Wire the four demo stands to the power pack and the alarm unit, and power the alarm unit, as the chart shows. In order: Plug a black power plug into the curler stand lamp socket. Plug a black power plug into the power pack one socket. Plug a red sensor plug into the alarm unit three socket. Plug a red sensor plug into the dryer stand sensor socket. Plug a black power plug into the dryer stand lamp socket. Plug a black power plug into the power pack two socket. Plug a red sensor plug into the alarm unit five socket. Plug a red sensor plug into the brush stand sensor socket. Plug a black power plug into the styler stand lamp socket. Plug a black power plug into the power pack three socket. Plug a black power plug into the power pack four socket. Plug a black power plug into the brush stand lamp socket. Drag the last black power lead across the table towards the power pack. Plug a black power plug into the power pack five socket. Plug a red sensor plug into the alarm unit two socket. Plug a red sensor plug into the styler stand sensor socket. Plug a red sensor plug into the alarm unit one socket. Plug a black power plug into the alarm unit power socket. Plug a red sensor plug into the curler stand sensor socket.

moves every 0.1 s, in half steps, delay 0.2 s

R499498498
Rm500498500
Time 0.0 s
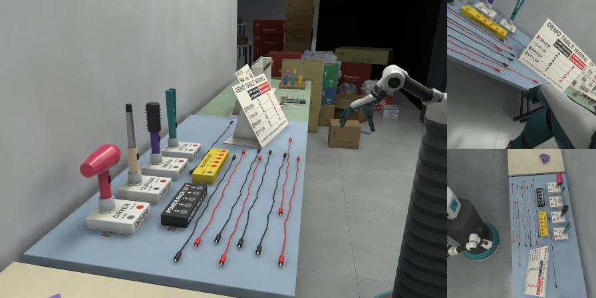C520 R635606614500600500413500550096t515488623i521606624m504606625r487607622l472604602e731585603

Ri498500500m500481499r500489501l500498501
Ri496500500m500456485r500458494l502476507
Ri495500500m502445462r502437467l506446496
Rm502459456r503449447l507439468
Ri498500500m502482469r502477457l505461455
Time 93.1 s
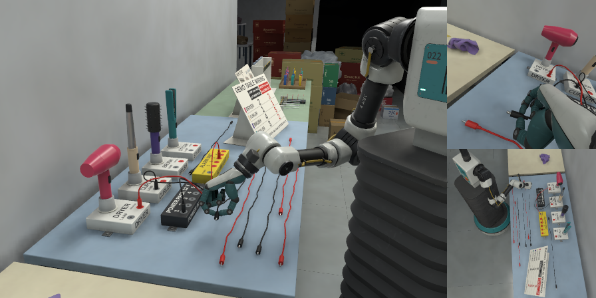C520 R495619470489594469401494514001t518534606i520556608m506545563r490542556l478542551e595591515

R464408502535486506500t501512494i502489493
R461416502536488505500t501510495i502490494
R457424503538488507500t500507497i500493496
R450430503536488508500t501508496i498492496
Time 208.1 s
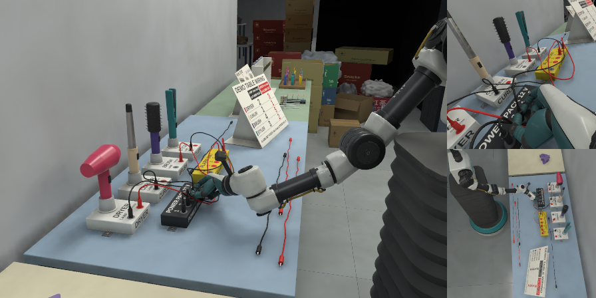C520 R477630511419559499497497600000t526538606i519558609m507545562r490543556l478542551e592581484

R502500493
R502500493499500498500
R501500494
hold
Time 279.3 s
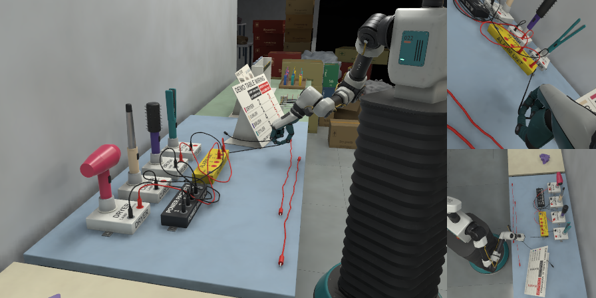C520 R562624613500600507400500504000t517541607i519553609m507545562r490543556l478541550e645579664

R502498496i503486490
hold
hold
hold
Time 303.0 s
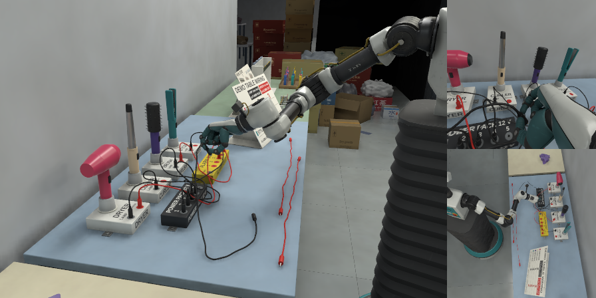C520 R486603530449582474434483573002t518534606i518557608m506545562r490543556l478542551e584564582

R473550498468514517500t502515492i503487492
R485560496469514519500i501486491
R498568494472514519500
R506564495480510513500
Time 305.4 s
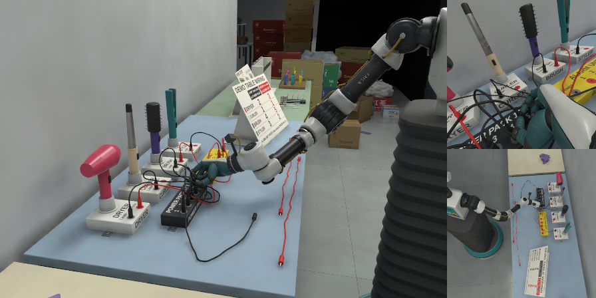C520 R477628527431559458447498585000t519535606i520556608m506545562r490543555l478542551e591580561

Rt501517491i503484490
R505504504
hold
hold
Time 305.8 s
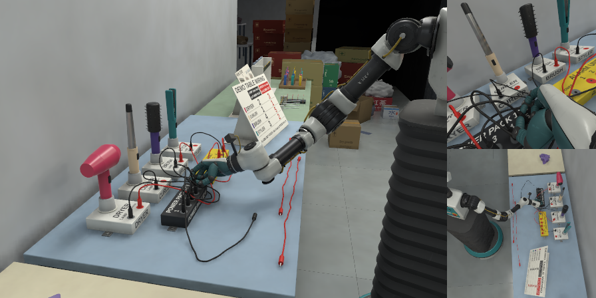C520 R477628527431559458447498585000t519535606i519556608m506545562r490543555l478542551e591580561

hold
R508502504
R510500507
R513500508
R512498506
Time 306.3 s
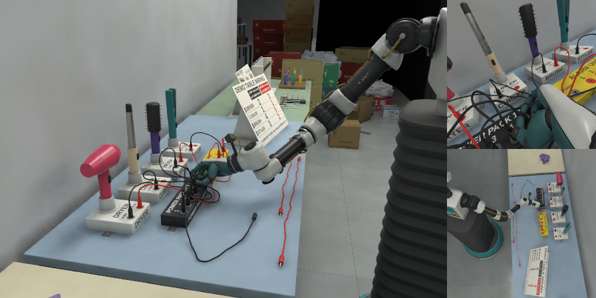C520 R477628527431560459447498585000t519536606i518556608m506545562r490543555l478542551e592580562

R515500506
R517500510
R517502510
R517504510t500517490i504483488
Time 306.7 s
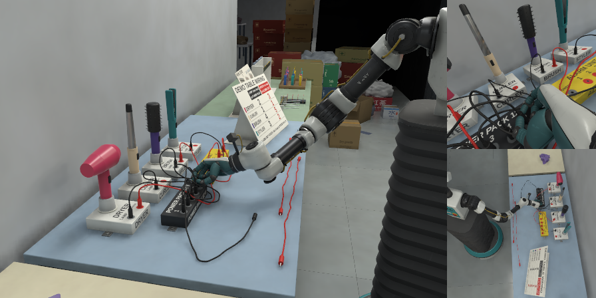C520 R479627528431559458447498585000t520536606i518557609m506545562r490543555l478542551e592580565

hold
hold
hold
hold
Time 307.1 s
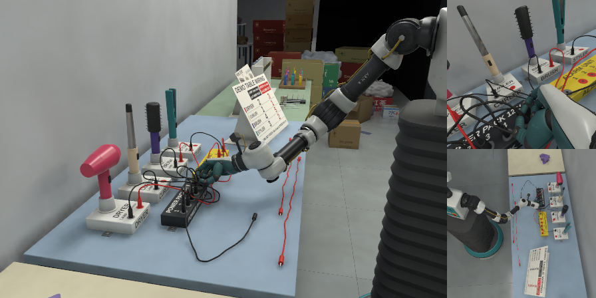C520 R481628529431559459447498585000t519536606i518556609m506545562r490543555l478542551e593580567

R503502500t501519489i504481487
R502506499t501520488
R503510498i504480486
R504512499
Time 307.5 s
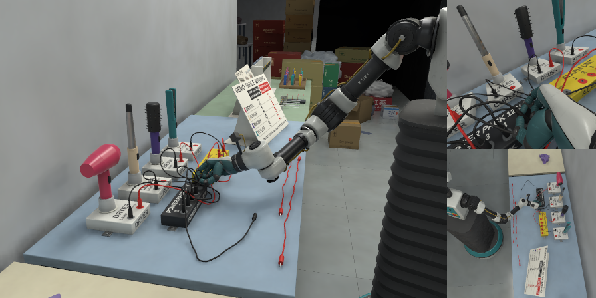C520 R481628529431560459447498585000t519536606i518556609m506545562r490543555l478542551e593580567

R506512501
hold
hold
R505500504
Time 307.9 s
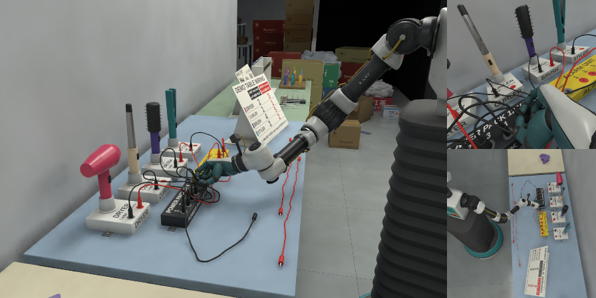C520 R480628529431559458447498585000t520536606i519556608m506545562r490543555l478542551e593580565

R505488504
R504482502
R502478499500500500500t501518490i503482488
R491484494t501513493i503485491l500501499
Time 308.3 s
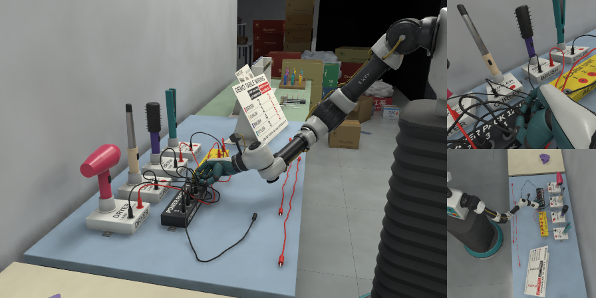C520 R481628529431560459447499585000t519536606i519556609m506545562r490543555l478542551e593580567

R484492492t500509496i501489494m500501499
R487496492
R495496496m501500500
Rl501499501
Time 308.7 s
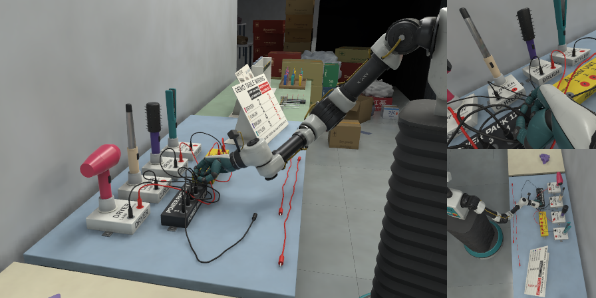C520 R478625528431560459447499585000t518536606i518557609m506545562r490544555l478543550e592579565

hold
hold
hold
hold
R504500495
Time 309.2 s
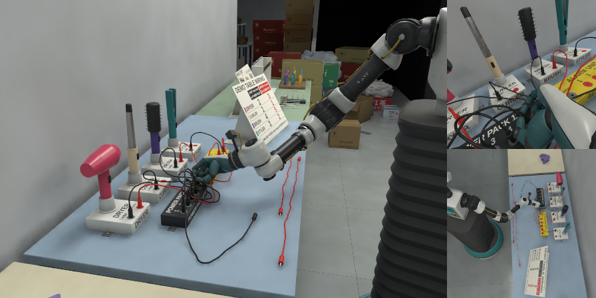C520 R478625528431560459447498585000t518536607i518557609m507545562r490544555l478542551e592579565

R501502492
R502506493t501509495i502490494m499500501
R502508496
R503508500
R502504499t501508496
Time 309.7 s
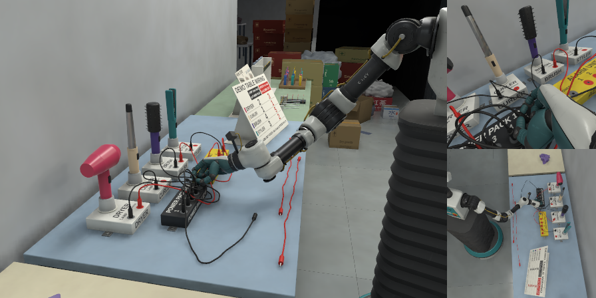C520 R478626527431560459447499585000t518536606i518557609m507545562r490544555l478542551e592580563

R503504500
R503506500t500509495
R504506502t500511494i502488493
Rt501513493i503487492
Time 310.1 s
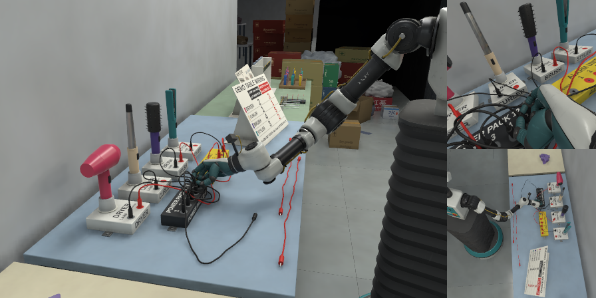C520 R478628527431560459447498585000t518535606i518556609m506545563r490544555l478542551e592580562

Rt500514492i501486490
Rt501516491i499485490
Rt502518490i503483488
hold
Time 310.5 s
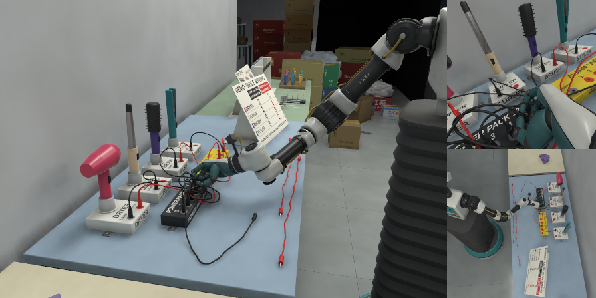C520 R478628527431560459447498585000t518535606i519556609m506545563r490544555l478542551e592580562

hold
R507502502
R509500506
R512500506
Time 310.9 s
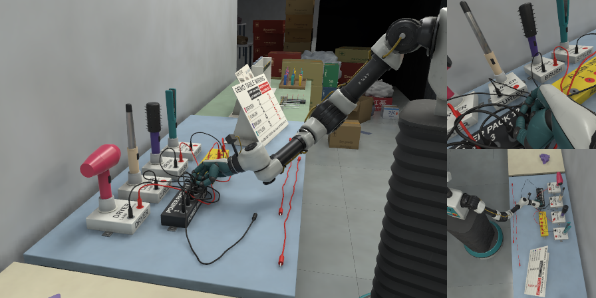C520 R478628527431560459447498585000t518536606i518556609m506545563r490544555l478542551e592580562

R513500508
R514502509
R516502511
R518502511
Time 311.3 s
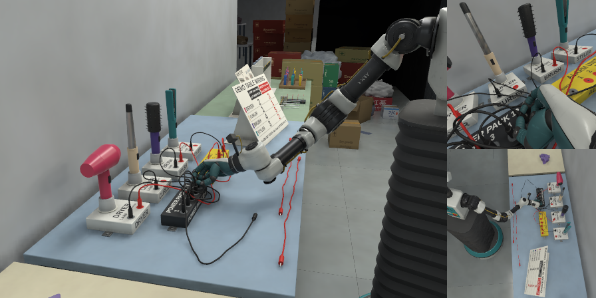C520 R478628528431560458447498585000t519535606i518556609m506545563r490544555l478542551e592580564

R518502511
hold
R512506506
hold
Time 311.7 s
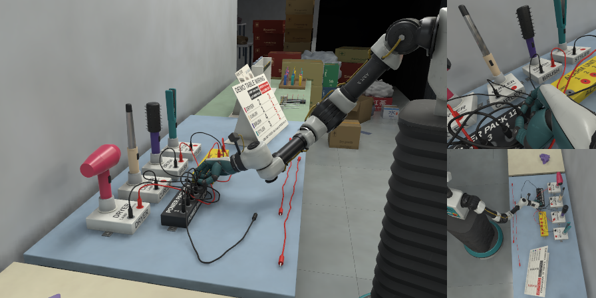C520 R480627529431559458447498585000t520535606i518556609m506545563r490544555l478542551e593580566

hold
hold
hold
hold
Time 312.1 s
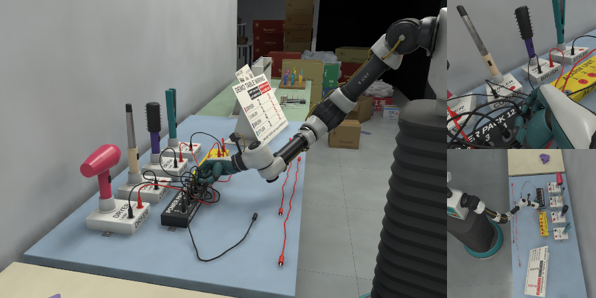C520 R480628529431560459447498585001t521535607i518557609m506545563r490544555l478542551e593580567

hold
R507504500t499519488i504481486
R509506498t500520487i505480485
R509510498
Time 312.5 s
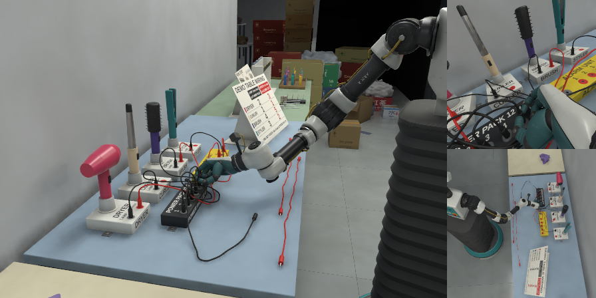C520 R480628530431560459447498585000t521536607i518557609m506545563r490544555l478542551e593580567

R507512500
hold
R506510498
hold
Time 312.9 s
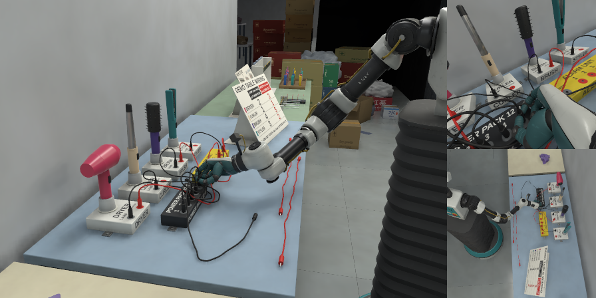C520 R481628530431560459447498585000t521536606i518557609m506545563r490544555l478542551e593580566

hold
hold
R508508497507500502500t498522485i505478483
R508510497515500506500t499523484i506476481
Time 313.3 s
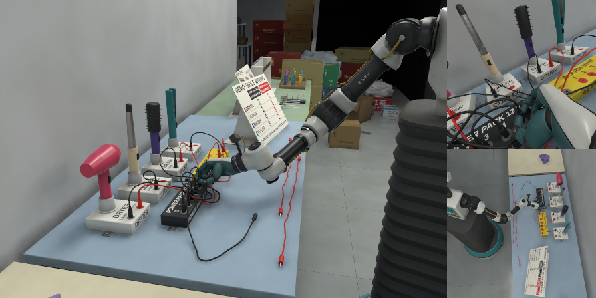C520 R480628530431560459447498585000t522536606i518557609m506545563r490544555l478542551e593580566

R508512497516500508500t499524484
R508516497513500508500t499524483
R508518497508500504500
R509520498506500501500
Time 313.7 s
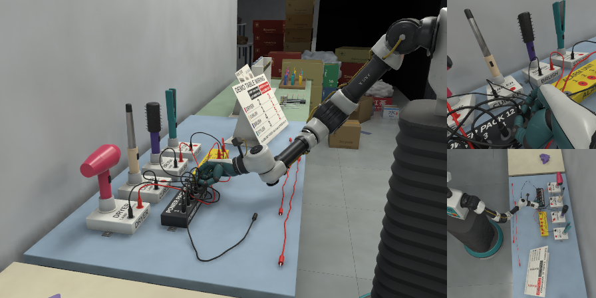C520 R481629529428559464448488584000t522536607i518557609m506545563r490544555l478542551e594582563

R507520500
R507522500
hold
hold
